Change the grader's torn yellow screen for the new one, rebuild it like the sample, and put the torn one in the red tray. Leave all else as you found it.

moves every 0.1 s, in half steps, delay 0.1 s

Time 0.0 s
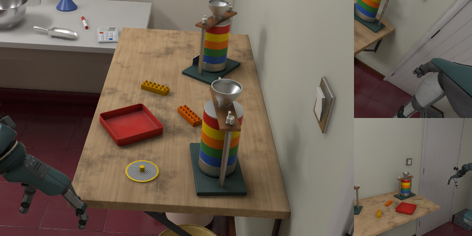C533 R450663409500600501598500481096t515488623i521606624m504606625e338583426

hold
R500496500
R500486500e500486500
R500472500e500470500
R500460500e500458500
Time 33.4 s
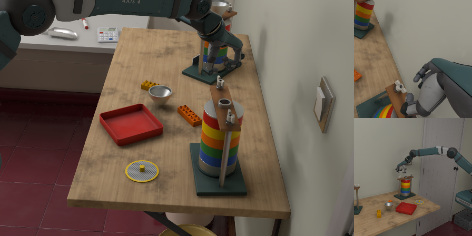C533 R538639512500600500586500550019t517523606i517570607m506544575e439578450

R499544502t500500501i500499500m500500499
R498534499500500500500t500503499i500497499m500500498
R500520500t501505500i501496501m500500501
R500510500
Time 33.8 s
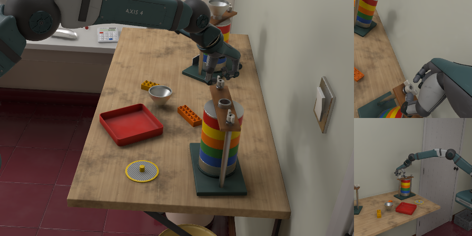C533 R538648514500600500586500551017t517524606i517568607m506544573e440580452

Ri501496501
R498500499t500502500i500495500
Rt500502500i500495500
R500500500t500503500i500495500
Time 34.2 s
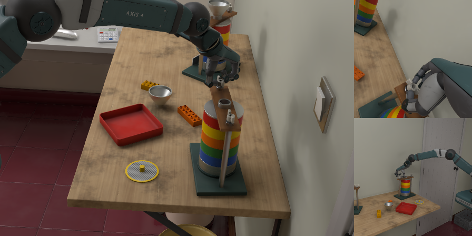C533 R538649514500600500586500551010t517529606i518563608m506544574e440581452

Rt500503500i500499500
Rt500504500i500501499
Rt500500499i500497498
Rt501502498i501494497m500500497
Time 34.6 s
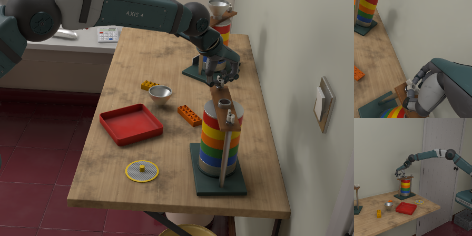C533 R538649514500600500586500551006t517531607i518561608m506544574e440581452

Rt501503498i502492497
Rm500500497
Rt500504498m500500497
Rm500500497
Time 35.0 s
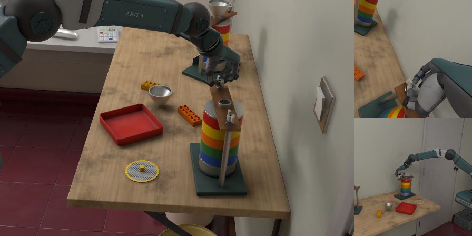C533 R538649514500600500586500551005t518532606i519560608m506544571e440581452

Ri500493497m500500497
Rm500500497
R500492500
R498480499m500500497
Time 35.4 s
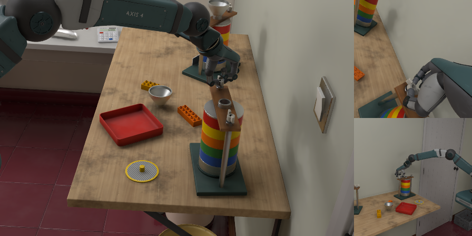C533 R538649514500600500586500551004t518533606i518560608m506544568e440581452

R494466500
R485460500m500500497
R462480502500496500500
R438508503500494500500
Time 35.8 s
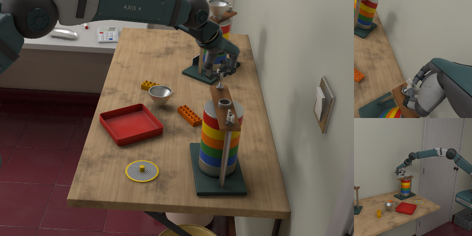C533 R537643514500600500586500551004t518533606i518560608m506544564e439578451

R420538500500494500500t499503498m500501499
R412558498500492500500
R422580496
R434592497499494502500
